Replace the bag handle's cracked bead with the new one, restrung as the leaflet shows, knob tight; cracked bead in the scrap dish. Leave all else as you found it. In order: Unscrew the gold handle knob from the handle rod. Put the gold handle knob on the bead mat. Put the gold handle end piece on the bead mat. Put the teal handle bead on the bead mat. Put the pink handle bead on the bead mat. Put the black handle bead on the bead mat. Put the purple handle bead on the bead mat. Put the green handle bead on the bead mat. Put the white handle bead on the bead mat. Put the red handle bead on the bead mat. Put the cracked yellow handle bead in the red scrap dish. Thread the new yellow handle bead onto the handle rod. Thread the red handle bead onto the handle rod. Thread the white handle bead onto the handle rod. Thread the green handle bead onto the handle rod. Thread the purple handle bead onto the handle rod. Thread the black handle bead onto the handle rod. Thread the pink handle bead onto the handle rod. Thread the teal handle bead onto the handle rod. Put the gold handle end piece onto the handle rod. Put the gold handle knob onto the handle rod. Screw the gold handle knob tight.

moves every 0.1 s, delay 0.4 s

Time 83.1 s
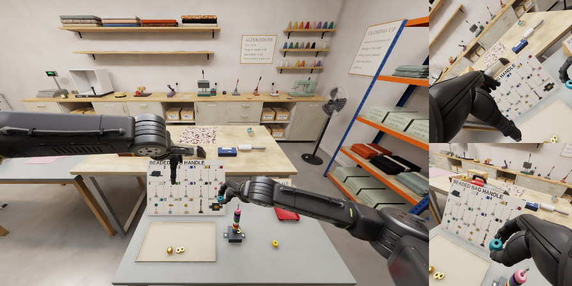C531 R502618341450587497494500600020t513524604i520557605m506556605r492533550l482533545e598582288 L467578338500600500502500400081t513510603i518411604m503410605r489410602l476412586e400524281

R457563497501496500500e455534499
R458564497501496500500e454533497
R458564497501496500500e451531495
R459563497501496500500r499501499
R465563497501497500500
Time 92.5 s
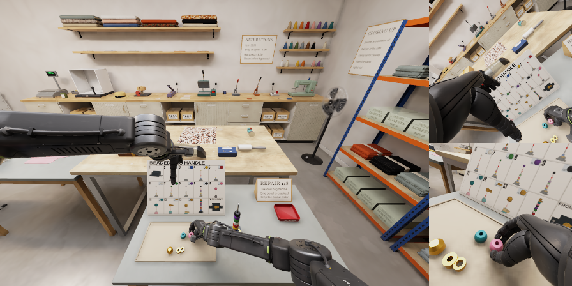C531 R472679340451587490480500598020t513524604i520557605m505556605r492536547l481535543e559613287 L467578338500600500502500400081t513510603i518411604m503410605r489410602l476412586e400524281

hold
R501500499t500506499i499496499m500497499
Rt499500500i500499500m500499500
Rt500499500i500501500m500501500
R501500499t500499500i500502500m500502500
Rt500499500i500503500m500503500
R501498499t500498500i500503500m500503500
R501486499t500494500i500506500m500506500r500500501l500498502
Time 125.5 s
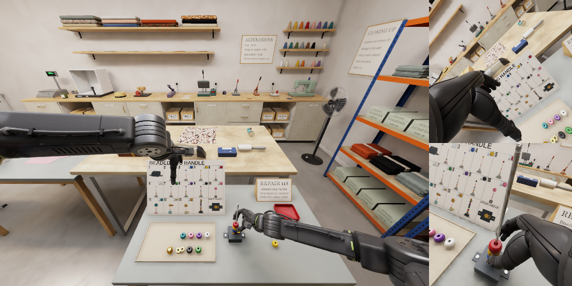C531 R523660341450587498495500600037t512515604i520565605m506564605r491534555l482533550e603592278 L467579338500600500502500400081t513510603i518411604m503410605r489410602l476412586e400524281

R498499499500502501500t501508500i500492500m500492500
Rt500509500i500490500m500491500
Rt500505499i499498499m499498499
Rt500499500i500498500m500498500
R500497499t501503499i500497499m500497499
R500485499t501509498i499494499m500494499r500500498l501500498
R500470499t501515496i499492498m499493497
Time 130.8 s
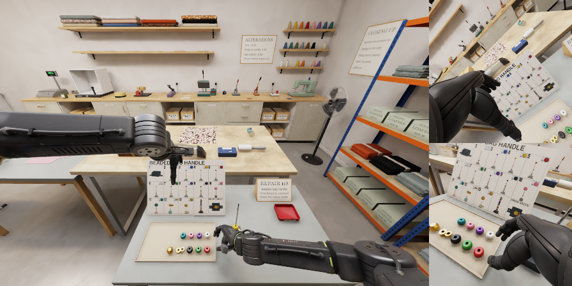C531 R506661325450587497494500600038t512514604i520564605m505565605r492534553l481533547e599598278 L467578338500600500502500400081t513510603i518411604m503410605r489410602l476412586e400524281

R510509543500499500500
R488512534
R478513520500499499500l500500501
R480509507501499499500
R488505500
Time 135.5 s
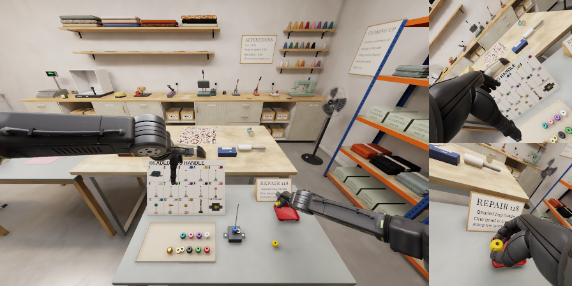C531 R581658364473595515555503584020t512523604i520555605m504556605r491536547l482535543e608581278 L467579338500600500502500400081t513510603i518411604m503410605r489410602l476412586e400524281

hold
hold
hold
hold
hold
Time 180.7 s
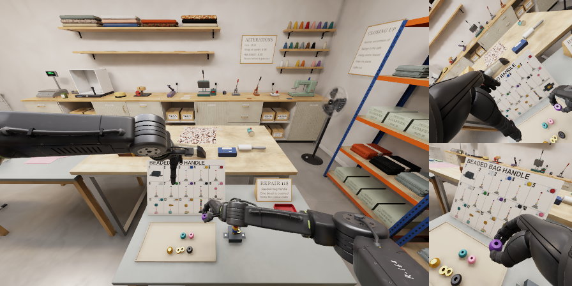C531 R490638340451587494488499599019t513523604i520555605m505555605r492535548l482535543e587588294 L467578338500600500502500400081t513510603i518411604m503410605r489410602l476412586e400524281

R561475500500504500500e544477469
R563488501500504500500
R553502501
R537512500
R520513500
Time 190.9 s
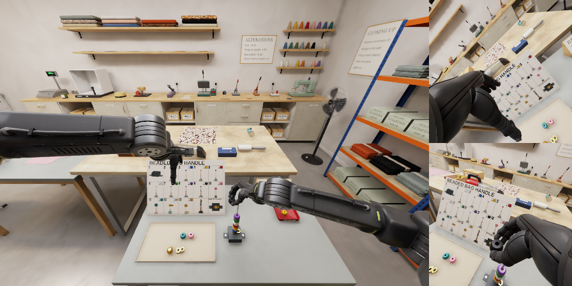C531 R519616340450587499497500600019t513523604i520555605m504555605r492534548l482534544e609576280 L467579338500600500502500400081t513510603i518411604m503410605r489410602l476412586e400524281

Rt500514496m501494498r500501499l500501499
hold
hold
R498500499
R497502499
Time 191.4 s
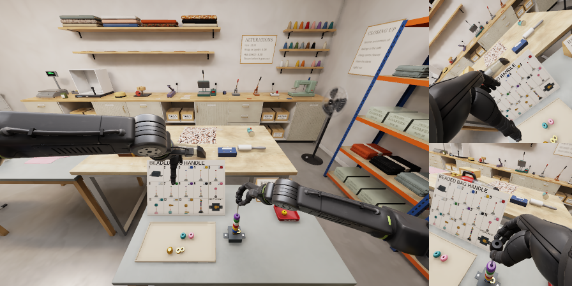C531 R523619341450587499498500600019t513523604i520555605m504555605r492534548l482534544e610577278 L467579338500600500502500400081t513510603i518411604m503410605r489410602l476412586e400524281

R498504499
R499505499
R500505499
R500504498
hold
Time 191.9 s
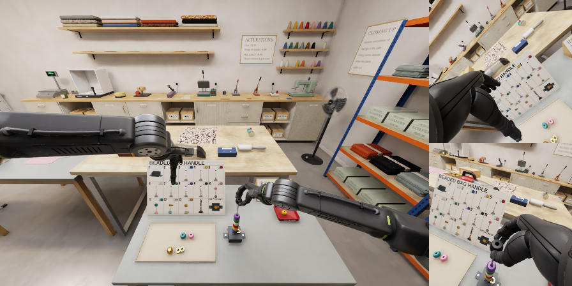C531 R522619341450587499498500600019t512524604i520555605m505556605r492535547l482535543e610577278 L467579338500600500502500400081t513510603i518411604m503410605r489410602l476412586e400524281

hold
R499500499
hold
hold
R500509499
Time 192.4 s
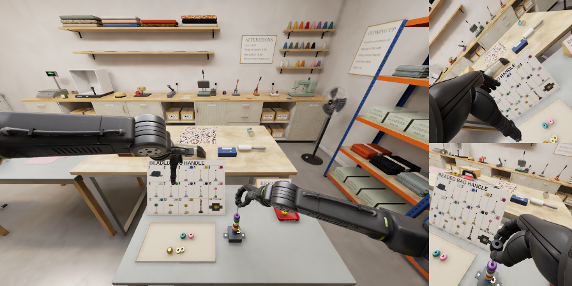C531 R522621341450587499498500600019t512524604i520555605m505556605r492535547l482535543e609578278 L467579338500600500502500400081t513510603i518411604m503410605r489410602l476412586e400524281

R500520499
R500534498e496513500
R500542498t502514496r499501500e494516500
R500541499
R500534499
R500522498
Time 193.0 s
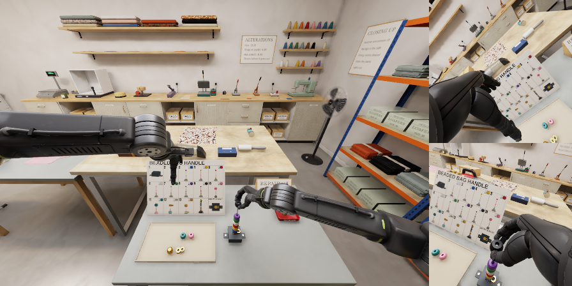C531 R522625341450587499498500600019t512524604i520555605m505556605r492535547l482535543e609579278 L467579338500600500502500400081t513510603i518411604m503410605r490410602l476412586e400524281

hold
hold
R500500499
hold
hold
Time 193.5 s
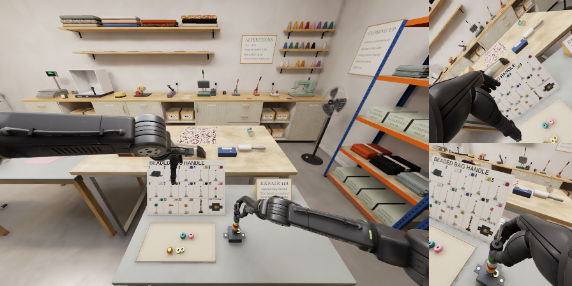C531 R522639341450587499498500600019t512524604i520555605m505556605r491536547l482535543e607585277 L467579338500600500502500400081t513510603i518411604m503410605r489410602l476412586e400524281

Rt501507498i499496499m500496499
R501500499t499500500i500499500m500499500
Rt500499500i500501500m500501500
R502499499t500499500i500502500m500502500
R511494498t500499500i500503500m500503500
R521488493t500498500i500503500m500503500
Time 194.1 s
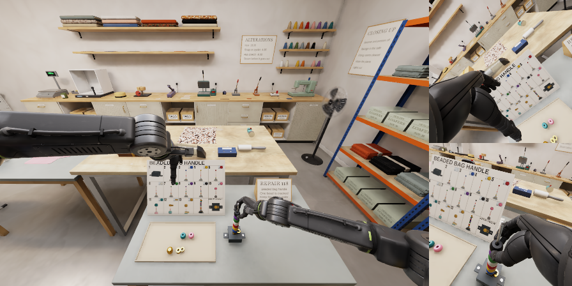C531 R523639341450587499498500600020t512523604i520555605m505556605r491536547l482535543e607585278 L467579338500600500502500400081t513510603i518411604m503410605r489410602l476412586e400524281

R523485475t500493500i500508500m500507500r500499503l500500502
R513485457i499507500l500499503
R488489454t501495500i499504500r501498504l501498505
R463492462m500501500r500499504e491512507
R443500478r500500503l500500503e473523527
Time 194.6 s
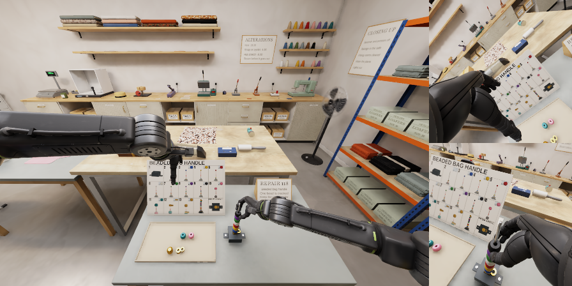C531 R526638341450587499498500600026t512521604i521558606m505559605r491536547l482535543e609584276 L467579338500600500502500400081t513510603i518411604m503410605r489410602l476412586e400524281

R434508491499499500500r500501503l500500501e459530537
R435521502499497500500r500500502l500500501e452533536
R440532509500495500500l500500501e450533531
R446542514500494500500e450531525
R451548517501494501500r500500501e450529521
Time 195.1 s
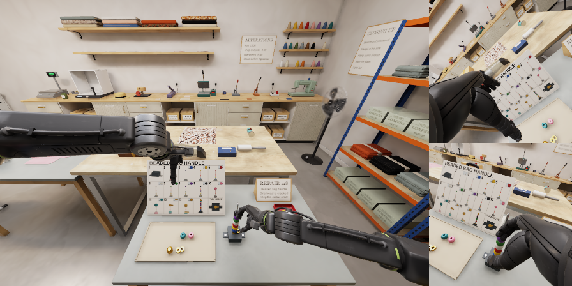C531 R520634327450587499498499600038t513514604i520565606m505565605r492534553l482533548e610585273 L467578339500600500502500400081t513510603i518411604m503410605r489410602l476412586e400524282

R453551519501494501500l501500501
R454552520501493500500
R455552520501493500500
R457551519501494500500
R463544517501495500500
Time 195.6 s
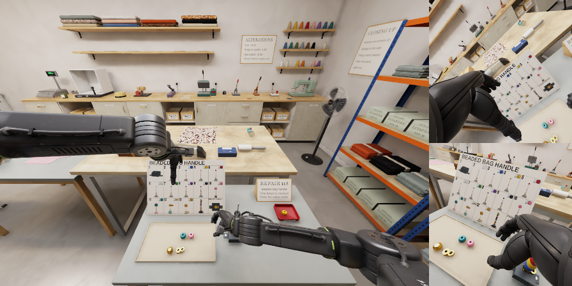C531 R494649331450587495491501600038t513514604i520564606m505565605r492534555l482533550e587600287 L467578338500600500502500400081t513510603i518411604m503410605r489410602l476412586e400524281

R471535513501496500500
R482521508
R492511504
hold
hold
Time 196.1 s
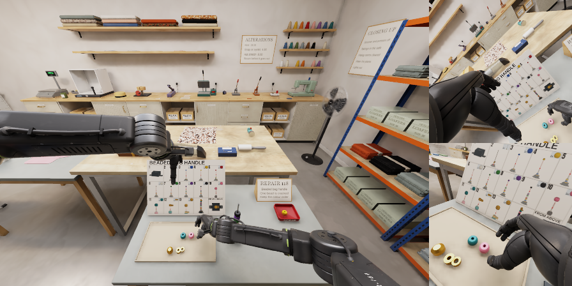C531 R478668338451587491482501598038t513514604i520564606m505565605r492534555l482533550e570607290 L467578338500600500502500400081t513510603i518411604m503410605r489410602l476412586e400524281

hold
hold
hold
R498505498
R496511497
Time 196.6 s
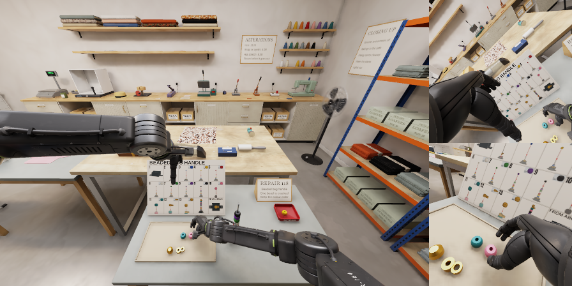C531 R474673341451587490480500598038t513514604i520564606m505565605r492534555l482533550e563609290 L467578338500600500502500400081t513510603i518411604m503410605r489410602l476412586e400524281

R494515497e487504498
R494515497
R496510497
R498505498
hold
hold
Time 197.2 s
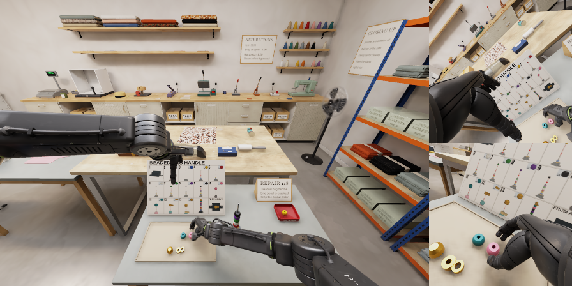C531 R472678340451587490480500598038t513514604i520564606m505565605r492534555l482533550e560610289 L467578338500600500502500400081t513510603i518411604m503410605r489410602l476412586e400524281

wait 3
R501499499
hold
hold
R502500500t500506500i500494500m500494500
R502501500t500511500i500488500m500489500
Rt500505500i500495500m500496500
Rt500506499i500497499m500497499r500500499l500500499
Rt501511497i499495498m500496498r500500497l500500498
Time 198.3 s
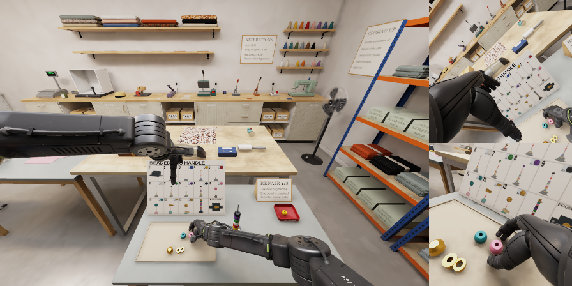C531 R471679340451587490480500598038t513514604i520564606m505564605r492534555l482533550e559611289 L467579338500600500502500400081t513510603i518411604m503410605r489410602l476412586e400524281

Rt501515496i499492498m500493498
Rl501500498
R500497499i499492498r500500498l501500498
R500486499i499492498m499494498r500500498
R501471499r500500498l500500498
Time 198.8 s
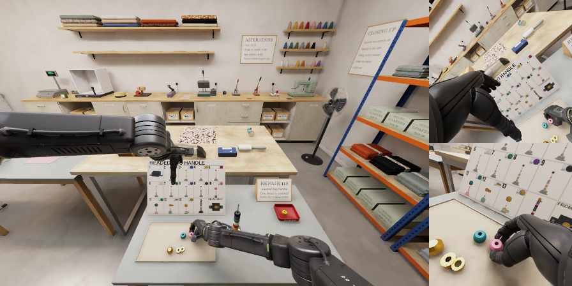C531 R472679340451587490480500598021t513523604i520557605m505556605r492534554l482533549e559611289 L467579338500600500502500400081t513510603i518411604m503410605r489410602l476412586e400524281

R507453499500501500500r500500498l500500498
R514442499500502500500e531474514
R522435499500502500500t501513497i499492498m500493498r500500498l500500498
R528434499499503500500
R531433499499504500500
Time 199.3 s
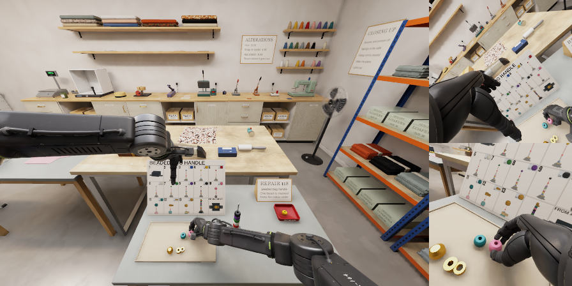C531 R472674340451587491481500598018t513524604i520555605m505555605r492534551l483533546e561610290 L467579338500600500502500400081t513510603i518411604m503410605r489410602l476412586e400524281

R533433499499504500500i499493498r500501499l500501499e539465505
R533434499500504500500e537463503
R534434499500504500500e535463501
R536435499500504500500e535463498
R540438499499505500500t502514496r499501499l500501500e536464494
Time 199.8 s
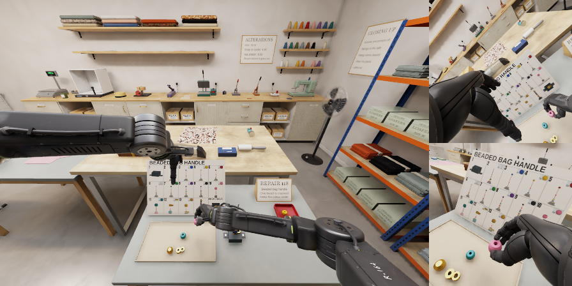C531 R482646340451587493486500599018t512524604i520554605m505554605r492534548l482533544e578596294 L467578338500600500502500400081t513510603i518411604m503410605r489410602l476412586e400524281

R548448499499504500500e540466486
R556460499499504500500e545470477
R564474500500504500500e546475469
R567487500500504500500
R556502500
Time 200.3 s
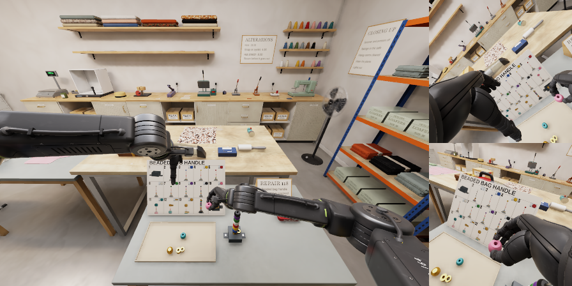C531 R496623341450587496492500600018t512524604i520554605m505554605r491535547l482535543e590585294 L467578338500600500502500400081t513510603i518411604m503410605r489410602l476412586e400524281

R540512500
R522513500
hold
R503503499
R500501498500501500500
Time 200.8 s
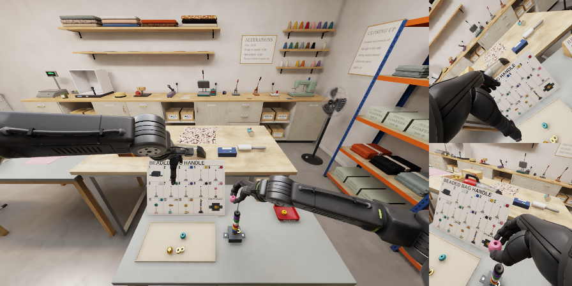C531 R519616341450587499497500600018t513524604i520554605m505554605r491536547l482535543e607576282 L467578338500600500502500400081t513510603i518411604m503410605r489410602l476412586e400524281

hold
R500499499
R500499499
hold
R499500500
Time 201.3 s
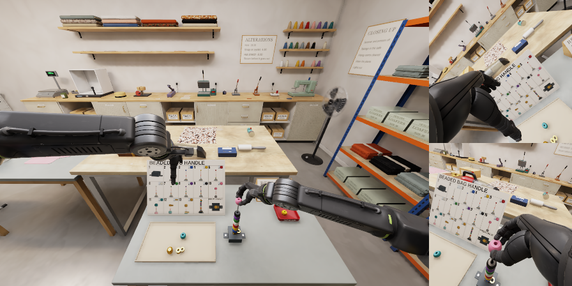C531 R523619341450587499498500600018t513524604i520554605m505554605r491536547l482535543e610576278 L467578338500600500502500400081t513510603i518411604m503410605r489410602l476412586e400524281

R499502501
R499503500
R500505500
R500505499
R500504499
hold
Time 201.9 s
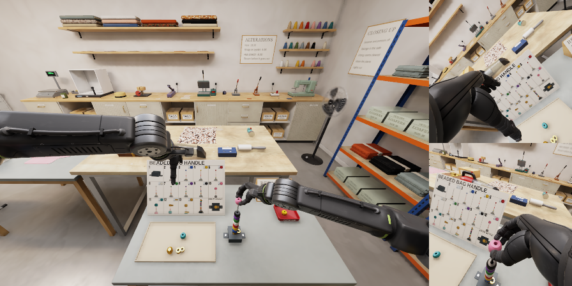C531 R523619342450587499498500600018t513524604i520554605m505554605r491536547l482535543e610576278 L467578338500600500502500400081t513510603i518411604m503410605r489410602l476412586e400524281

hold
hold
hold
hold
R499500498
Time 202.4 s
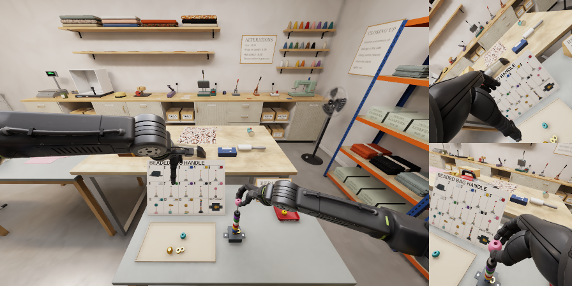C531 R523621342450586499498500600018t513524604i520554605m505554605r491536547l482535543e610577278 L467578338500600500502500400081t513510603i518411604m503410605r489410602l476412586e400524281

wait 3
R500513499
R500526498
R500536498t501514496i498493498m501493497
R500536498
R500527498
hold
hold
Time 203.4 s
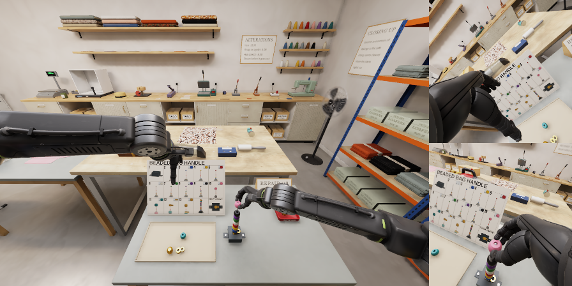C531 R523627342450586499498500600018t512524604i520554605m505555605r491536547l482535543e609580278 L467578338500600500502500400081t513510603i518411604m503410605r489410602l476412586e400524281

hold
hold
hold
Rt501507498i499497499m500496498
R501502499t500501500i500499500m500500501
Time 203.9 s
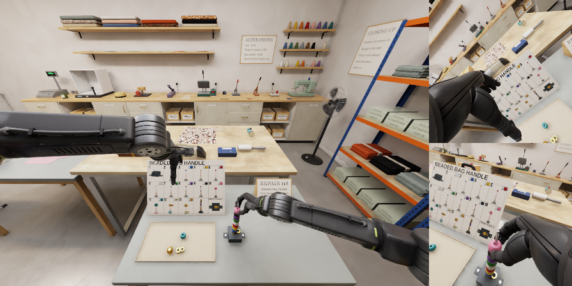C531 R523634342450586499498500600018t512524604i520554605m506555605r491536547l482535543e608583278 L467578339500600500502500400081t513510603i518411604m503410605r489410602l476412586e400524281

Rt500499500i500501500m500501500
R501499499t500499500i500502500m500502500
R499487499t500499500i500502500m500503500e500491504
R498472499t500498500i500502500m500503500
R494455498t500492500i500508500m500508500r500500501l500499502
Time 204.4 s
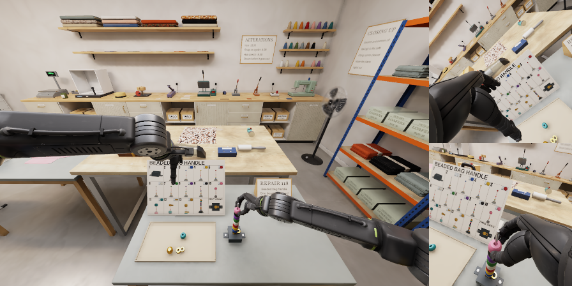C531 R523634342450586499498500600021t512522605i520555605m506555605r491536547l482535543e608583277 L467579339500600500502500400081t513510603i518411604m503410605r489410602l476412586e400524281

R488446496i500507500r500498505l501498503
R470456493t501495500m499505500l501498505
R452475489r500499503l500500503e474500529
R440497489500499500500r500500502l500500503e461512535
R437514490e455519534
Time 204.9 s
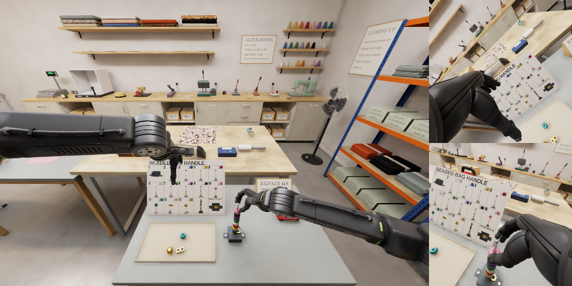C531 R522625341450586499498500600032t512517605i520561605m506562605r491535548l482534544e609580278 L467579338500600500502500400081t513510603i518411604m503410605r489410602l476412586e400524281

R442531493500497500500r500500502
R449544496500496500500
R455552499500495500500r500500502l501500501
R459557501500494500500
R461559501501494500500e460533505
